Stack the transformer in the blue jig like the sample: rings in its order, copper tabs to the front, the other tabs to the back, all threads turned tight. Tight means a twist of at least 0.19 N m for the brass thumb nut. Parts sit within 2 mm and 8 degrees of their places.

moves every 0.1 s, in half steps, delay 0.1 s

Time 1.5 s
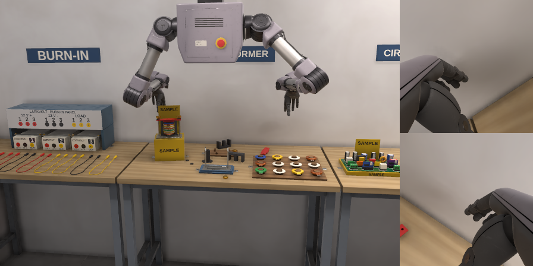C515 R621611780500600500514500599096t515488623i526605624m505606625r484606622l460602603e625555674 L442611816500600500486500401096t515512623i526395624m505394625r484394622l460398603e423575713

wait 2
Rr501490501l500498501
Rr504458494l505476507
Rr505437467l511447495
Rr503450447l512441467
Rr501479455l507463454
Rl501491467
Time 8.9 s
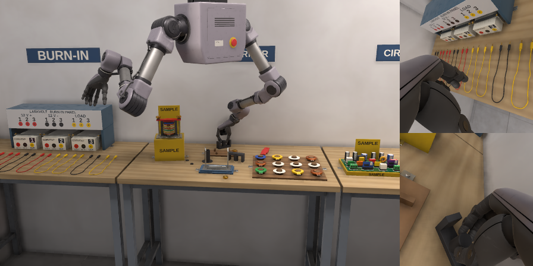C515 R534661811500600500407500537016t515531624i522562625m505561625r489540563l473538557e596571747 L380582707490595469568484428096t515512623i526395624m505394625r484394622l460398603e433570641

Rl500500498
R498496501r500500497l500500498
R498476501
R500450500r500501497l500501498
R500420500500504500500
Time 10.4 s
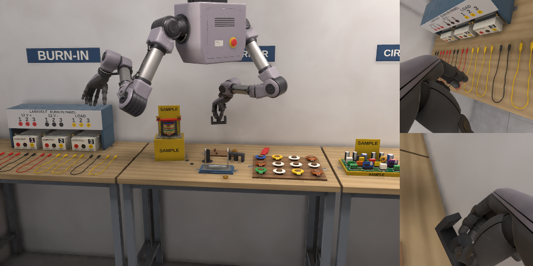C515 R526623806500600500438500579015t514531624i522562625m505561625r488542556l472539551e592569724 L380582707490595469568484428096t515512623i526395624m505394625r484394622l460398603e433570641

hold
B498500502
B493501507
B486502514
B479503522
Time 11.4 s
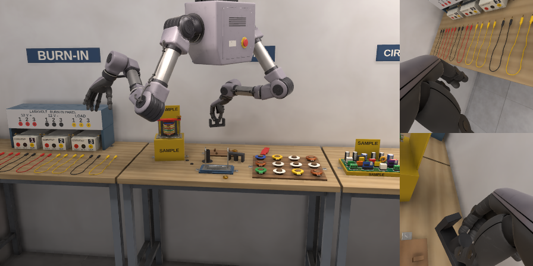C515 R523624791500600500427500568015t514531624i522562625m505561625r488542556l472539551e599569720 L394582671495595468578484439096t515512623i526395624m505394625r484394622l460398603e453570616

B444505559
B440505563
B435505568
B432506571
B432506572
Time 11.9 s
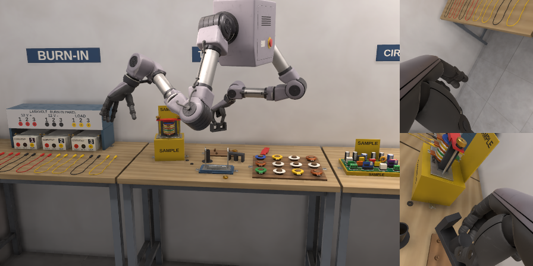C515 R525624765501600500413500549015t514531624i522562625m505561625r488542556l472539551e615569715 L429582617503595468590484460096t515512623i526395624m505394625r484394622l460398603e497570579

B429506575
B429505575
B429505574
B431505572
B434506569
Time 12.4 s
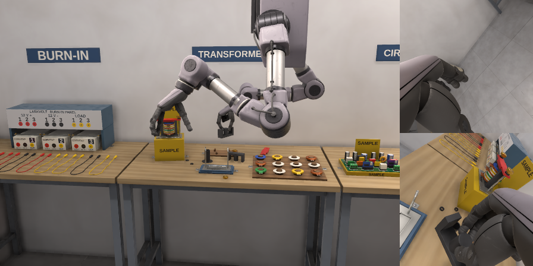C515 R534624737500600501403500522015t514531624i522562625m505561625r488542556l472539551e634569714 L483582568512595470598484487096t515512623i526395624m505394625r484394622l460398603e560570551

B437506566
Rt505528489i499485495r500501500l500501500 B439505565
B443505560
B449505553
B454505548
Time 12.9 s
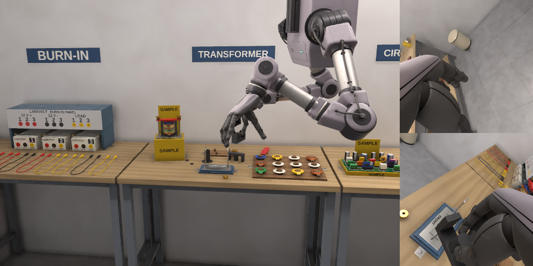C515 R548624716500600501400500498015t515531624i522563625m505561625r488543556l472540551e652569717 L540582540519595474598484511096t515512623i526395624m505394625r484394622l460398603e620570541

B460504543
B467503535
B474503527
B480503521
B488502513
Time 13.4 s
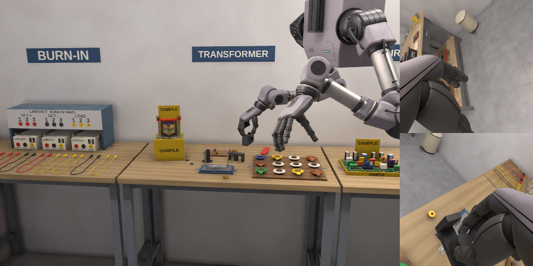C515 R558624706500600501401500485015t515532624i522563625m505561625r488543556l472540551e661569722 L573582530522595476596484524096t515512623i526395624m505394625r484394622l460398603e657570543

B495501506
hold
hold
hold
Rt503528488i499484494
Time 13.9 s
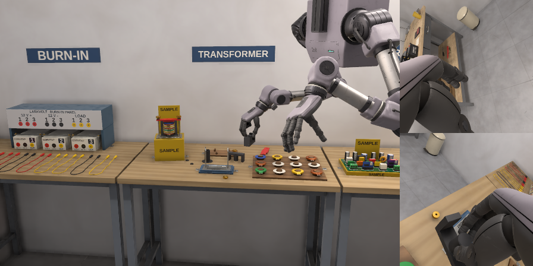C515 R559624704500600500402500482015t515532624i522563625m505561625r488543556l472540551e663569723 L579582529523595477595484526096t515512623i526395624m505394625r484394622l460398603e662570544

hold
hold
R486492504500512500500
R469486508500528500500
R450490511500546500500
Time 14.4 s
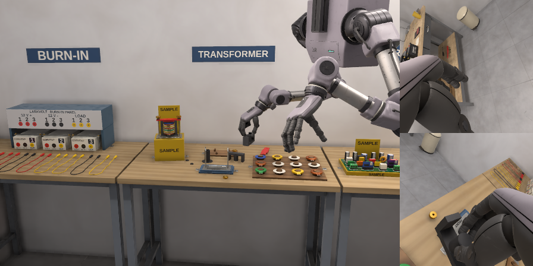C515 R558623705500600500401500489015t515532624i522563625m505561625r488543556l472540551e662570722 L579582529523595477595484526096t515512623i526395624m505394625r484394622l460398603e662570544

R433496515500560500500
R426498518500566500500
R426496518500568500500
R424496519502570499500
R426498518503568501500
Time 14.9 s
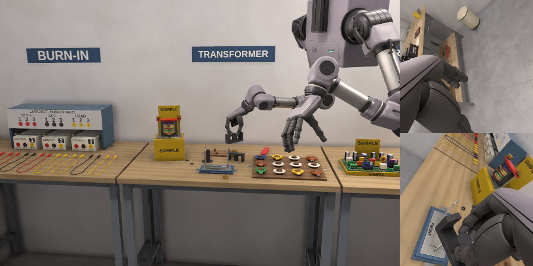C515 R539622709500600499411501546015t515532624i522563625m505561625r488543556l472540551e644581708 L579582529523595477595484526096t515512623i526395624m505394625r484394622l460398603e662570544

R424498519501568502500
R427498517500566500500
R441496515502552499500
R459500510502538499500t503527489
R482522505502520499500
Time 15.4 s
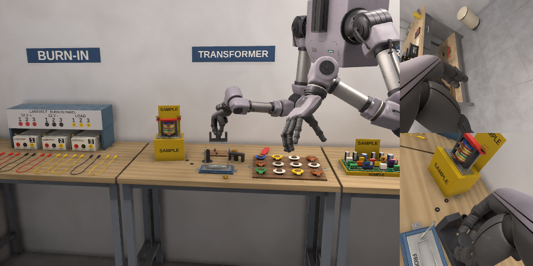C515 R521622713500600499450501586015t515532624i522563625m505561625r488543556l472540551e616585700 L579582529522595477595484526096t515512623i526395624m505394625r484394622l460398603e662570544

R494544502
R500570500
R500588500
R500596500
R500592500
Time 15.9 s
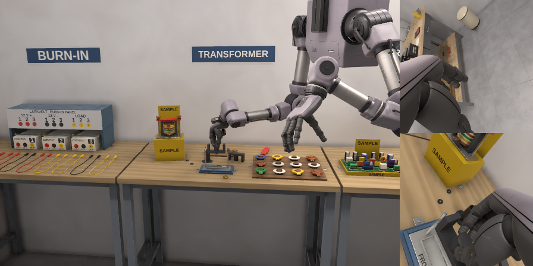C515 R520640714501600500455500589015t515532624i522563625m505561625r488543556l472540551e612585699 L579582529523595477595484526096t515512623i526395624m505394625r484394622l460398603e662570544

R500572500
R500552500
R500522500
hold
hold
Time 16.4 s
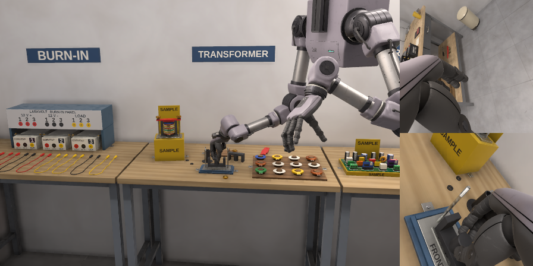C515 R520655714500600500454500589015t515532624i522563625m505561625r488543556l472540551e610585698 L579582529523595477595484526096t515512623i526395624m505394625r484394622l460398603e662570544

R500498500
hold
R501502502499502503500
R502504503502504506500
R502506503
R500506500
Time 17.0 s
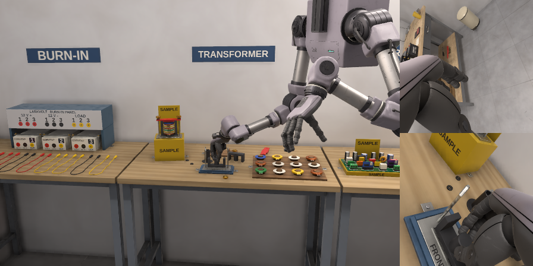C515 R520656714498600500456499590015t515532624i522563625m505561625r488543556l472540551e610585698 L579582529523595477595484526096t515512623i526395624m505394625r484394622l460398603e662570544

R498506501
R498506501
hold
R500500500
hold
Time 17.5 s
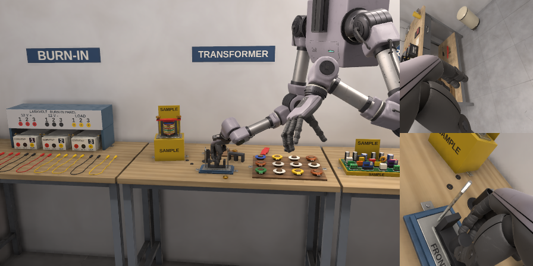C515 R520658714498600501456498590015t515532624i522562625m505561625r488543556l472540551e610585698 L579582529523595477595484526096t515512623i526395624m505394625r484394622l460398603e662570544

hold
Rt501514495i499492497m500493497
Rt500501500i500499500m500499500
R500500500500498500500t500499500i500501500m500501500
Ri500501500
R500500500i500501500m500501500
R500496500t500500499i500501500m500501500
R500476500500498500500t500496500i500505500m500505500
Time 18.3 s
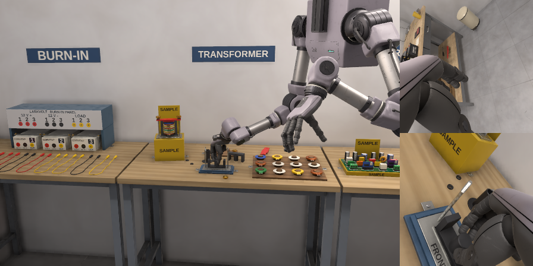C515 R520658714498600501455498589020t515529624i522564625m505563625r488543556l472540551e610585698 L579582529523595477595484526096t515512623i526395624m505394625r484394622l460398603e662570544

R498454504t500491500i501509500m500510499r500498505l500499504
R493432519t500489501i501511500m500511500r500499505l501497505
R485422539500502500500t500490500i501510500m500510500r500499505l501498506
R473448568500504500500i501505500r500499505l500499504
R468484586501504497500r500499505l500500503
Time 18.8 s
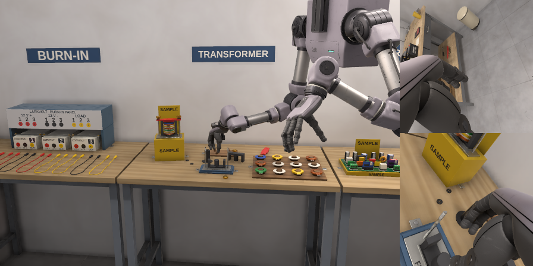C515 R517642720497600500455498589045t515517624i523578625m505576625r488541561l473538557e612585702 L579582529523595477595484526096t515512623i526395624m505394625r484394622l460398603e662570544

R474512570r500499504l500500502
R483526543500502500500
R494522516
hold
hold
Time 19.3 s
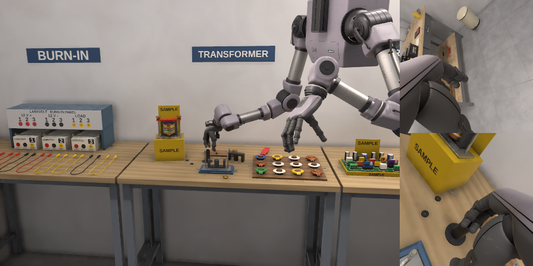C515 R512646733498600500457499590048t515515624i523578625m505578625r489540566l473538559e605583713 L579582529523595477595484526096t515512623i526395624m505394625r484394622l460398603e662570544

R500500500
B501500499
B505501493
B510502485
B510503483
hold
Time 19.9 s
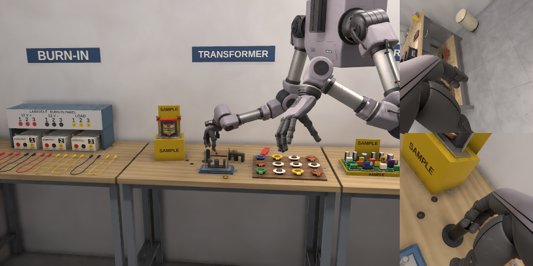C515 R512646736498600501460499592048t515515624i523578625m505578625r489540566l473538559e604583712 L573582529522595476596484523096t515512623i526395624m505394625r484394622l460398603e658570543

hold
hold
hold
hold
hold
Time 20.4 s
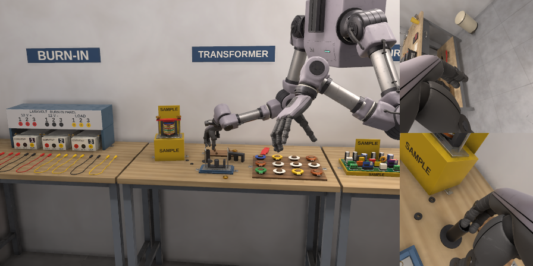C515 R513646737498600501460499592048t515515624i523578625m505578625r489540566l473538559e604583712 L571582529522595476596484523096t515512623i526395624m505394625r484394622l460398603e655570542

R493494519
R488490539499502498500
R481496558
R480512561501502497500
R488526539
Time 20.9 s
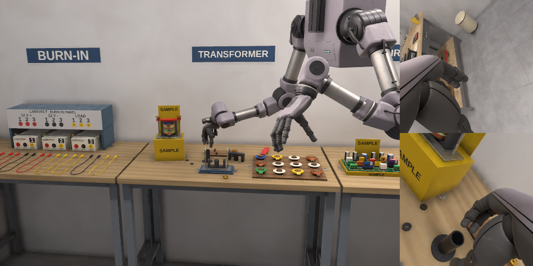C515 R510645746499600500461500592048t515515624i523578625m505578625r489540566l473538559e601581717 L571582530522595476596484523096t515512623i526395624m505394625r484394622l460398603e656570541

R494534516500502500500
R499524503
R500508500500500500500
R500500500
hold
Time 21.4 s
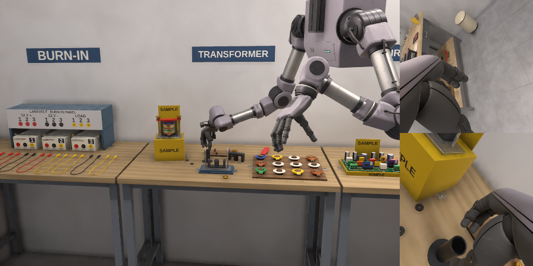C515 R508651750500600500462500593048t515515624i523578625m505578625r489540566l473538559e597580718 L571582529522595476596484523096t515512623i526395624m505394625r484394622l460398603e655570542

R500502500t500502500i500498500m500498500
R500518500t500505500i500495500m500495500
R500532500t500508500i499492500m500492500
R500526500t500510500i499490500m500490500
R500512500t500510500i499489500m500489500
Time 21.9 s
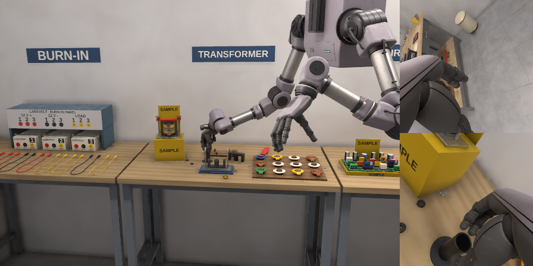C515 R508654750500600500462500593038t515520624i523573625m505573625r489540566l473538559e595580717 L571582529522595476596484523096t515512623i526395624m505394625r484394622l460398603e655570542

R500504500t500509500i500495500m500495500
Rt500498500i500499500m500499500
Rt501505499i500497499m500497499r500500499
Rt502513496i499493498m500493497r500500497l500500497
Rt502519494i499491497m500491496
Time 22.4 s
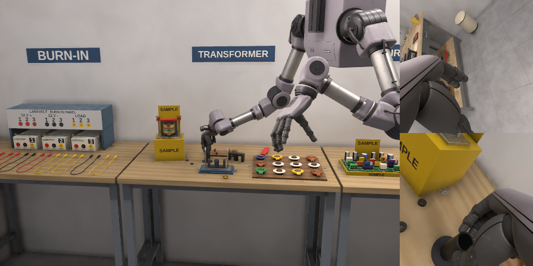C515 R508656750500600500462500593024t515526624i522565625m505565625r489540565l473538559e595580717 L571582529522595476596484523096t515512623i526395624m505394625r484394622l460398603e655570542

Ri499491497r500500497
Rt502519494i499490497m500490496r500500497l500500498
R500496500t502518495m500490497l500500498
R500478500r500500497l500500498
R501452494l500501498
R507426474r500501497l500501498
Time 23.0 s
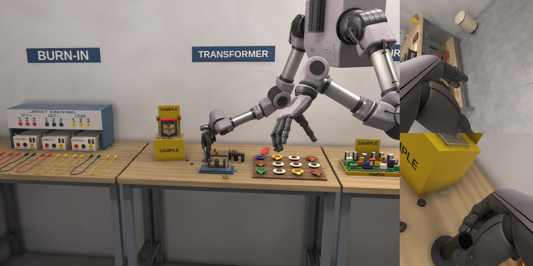C515 R508655750500600500462500593022t515527624i522565625m505564625r489540561l473538555e596580717 L571582529522595476596484523096t515512623i526395624m505394625r484394622l460398603e655570541

R515412447500496500500
R528434415500494500500r500501498l500501498
R536462390499492498500
R536486383499492498500
R532496395500492500500r500501499l500501499
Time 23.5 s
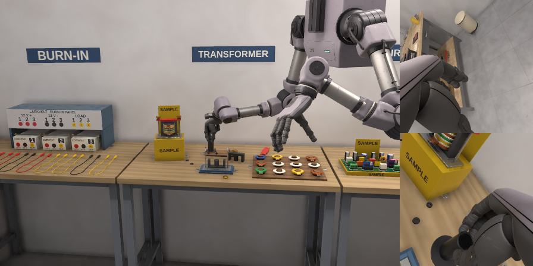C515 R513637735499600500459499591022t515527624i522565625m505564625r488541557l472539552e607584711 L571582530522595476596484523096t515512623i526395624m505394625r484394622l460398603e655570542

R523502423500494500500
R514508455
R505518482
R501528494
R500520500
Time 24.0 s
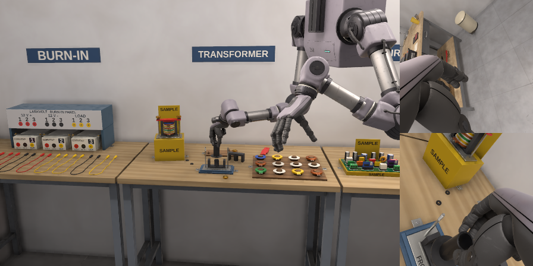C515 R520638714500600500455500589022t515527624i522565625m505564625r488542556l472540551e613585696 L571582529522595476596484523096t515512623i526395624m505394625r484394622l460398603e655570542

R500506500
hold
hold
R500502500
R497504499501498497500t501519495r500501500
R497506499502498496500
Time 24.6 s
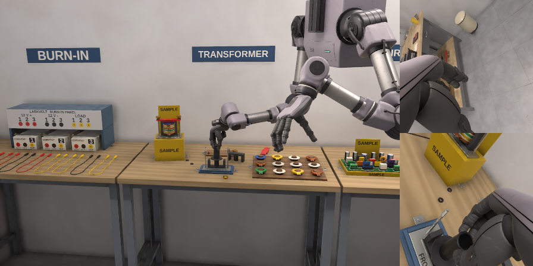C515 R520640714500600500455500589022t515527624i522565625m505564625r488542556l472540551e613585696 L571582529522595476596484523096t515512623i526395624m505394625r484394622l460398603e655570542

R497508499
R500510500
R500510500
R500510500
R500510500
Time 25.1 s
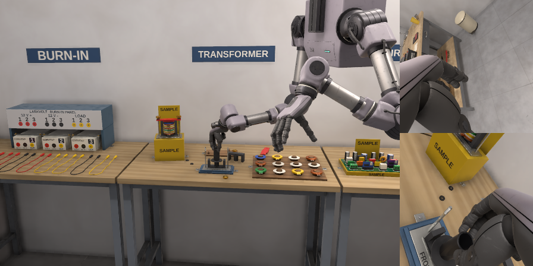C515 R519643714502600501454500589022t514527624i522565625m505564625r488543556l472540551e611585696 L571582529522595476596484523096t515512623i526395624m505394625r484394622l460398603e655570542

R500510500
R500508500
R500508500
R500510500
R500510500
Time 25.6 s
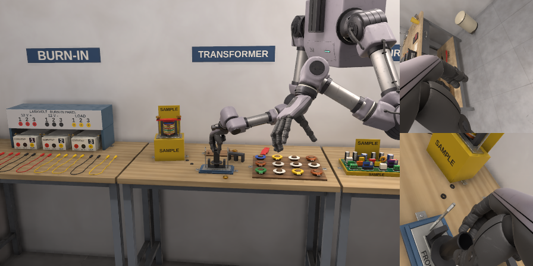C515 R519645714502600501454500589022t514527624i522565625m505564625r488543556l472540551e611585696 L571582529522595476596484523096t515512623i526395624m505394625r484394622l460398603e655570542

R500510500
R500510500
R500510500
R500510500
R500510500
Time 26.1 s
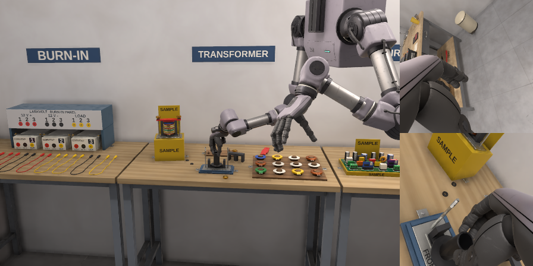C515 R519648714502600501454500589022t514527624i522565625m505564625r488543556l472540551e611585696 L571582529522595476596484523096t515512623i526395624m505394625r484394622l460398603e655570542

R500508500
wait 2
R500502500t502514496i500493499m500492497
R500500500500498500500t500505499i500498500m500497499
Rt500499500i500501500m500501500
R503498501
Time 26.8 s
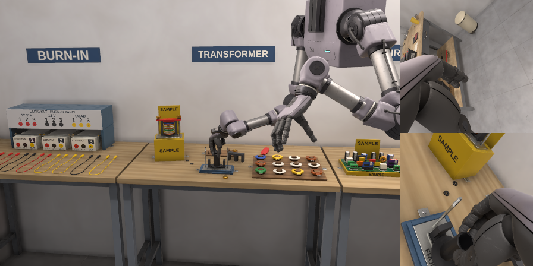C515 R519650714501600501454500589023t514527624i522565626m505565626r488543556l472540551e610585696 L571582529522595476596484523096t515512623i526395624m505394625r484394622l460398603e655570542

R507480500m500501500
R518464502t500499500i500501500m500501500
R550466510t500497500i500503500m500503500
R586480515500500500500t500493500i501507500m500508500r500499503l500499502
R611492520t501491500i501510500m500510500r500498506l500499504
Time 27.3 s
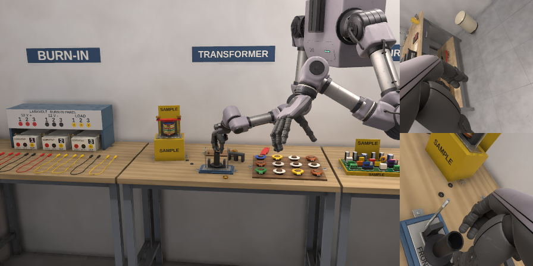C515 R524644715501600501453499588028t514524624i522567625m505567626r488543556l472540551e617585697 L571582529522595476596484523096t515512623i526395624m505394625r484394622l460398603e655570541

R621500521t500490500i501511500m500511500r500497507l500499505
R626506525498500501500t500490500i501511500m500510500r500498506l500499505
R627516522t500489500i501511500m500511499r500499504l500499504
R620544522t500489500i501510500m500511499l500499503
R609570520t500494500m500507500l500499502
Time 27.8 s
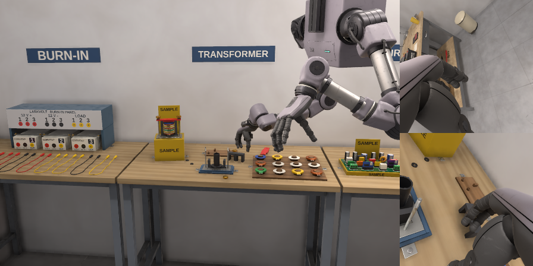C515 R557644721500600500453500588060t515509624i524584626m505584626r489540565l473538557e649579703 L571582529522595476596484523096t515512623i526395624m505394625r484394622l460398603e655570541

R584568514t500497500r500500501
R552550509
R521528503
hold
R500500500
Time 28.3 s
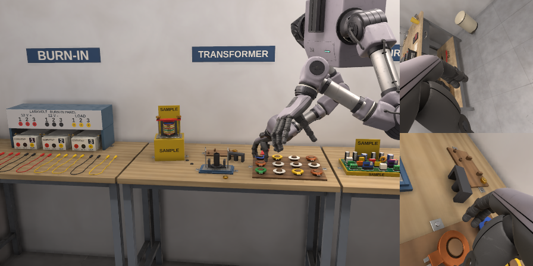C515 R576658725500600500453500588073t515503624i524590626m505591626r489540566l473537559e660573706 L571582529522595476596484523096t515512623i526395624m505394625r484394622l460398603e655570541

hold
R500502500t500502500i500499500m500498500
R500518500498500501500t500506500i500495500m500495500
R499532498499502503500t500509500i499492500m500492500
R499526498t500510500i499490500m500490500
R499514498t500511500i499490500m500489500
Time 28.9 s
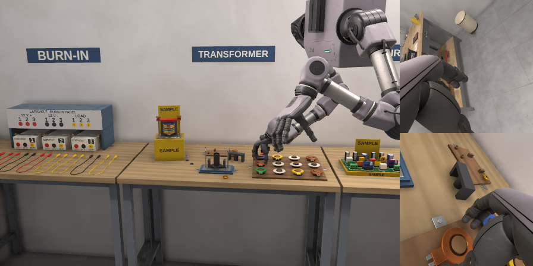C515 R576662725500600500454500589063t515508624i524586626m505586626r489540566l473537559e659574706 L571582529522595476596484523096t515512623i526395624m505394625r484394622l460398603e655570542

Rt500503500i500499500m500498500
Rt501505500i500499500m500500499r500500498l500500498
Rt501510499i500498500m500498499r500500497
Rt501509499m500497499r500500497l500500497
Rt501511499i499492499m500493499r500500497
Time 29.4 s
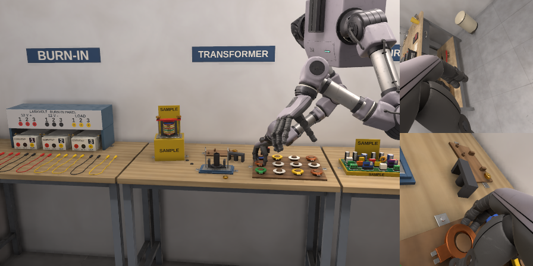C515 R576664724499600500454500589050t515515624i523580626m505580625r489540564l473537558e658575706 L571582529522595476596484523096t515512623i526395624m505394625r484394622l460398603e655570542

Rr500500497l500500498
Rm500493499r500500497l500500498
Rt501512498r500500497l500500498
Rr500501497l500501498
R500496500
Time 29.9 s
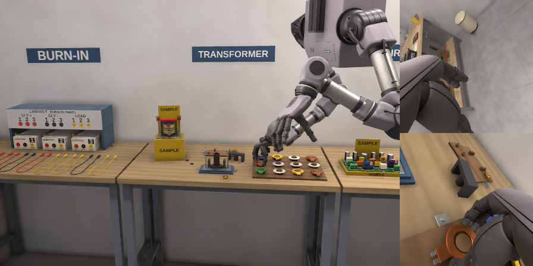C515 R576664724499600500454500589049t515515624i523579625m505578625r489540560l473537554e658575706 L571582529522595476596484523096t515512623i526395624m505394625r484394622l460398603e655570542

R500476500r500501498l500501498
R497452499
R482424498
R458402494r500501499l500501499
R423396488
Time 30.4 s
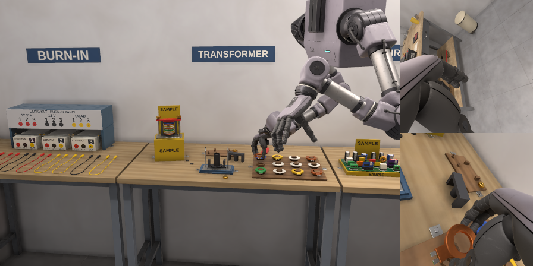C515 R573651724499600500454500589049t515515624i523579625m505578625r488541557l473539552e661573706 L572582529522595476596484523096t515512623i526395624m505394625r484394622l460398603e655570541

R395406483
R376432479
R373466478
R376488479
R379496479
